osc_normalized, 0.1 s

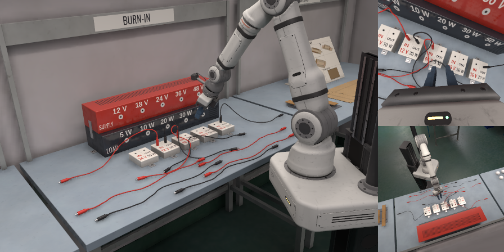R 378 -402 156, 32 -39 -86, -55 -82 17, 23. Base. Camera 547 1021 708, -8 -92 -39, -99 10 -4

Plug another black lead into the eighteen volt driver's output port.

[-0.122, -0.060, -0.002, 0.027, 0.170, 0.080, 0.59, 0.000, 0.000, 0.000]
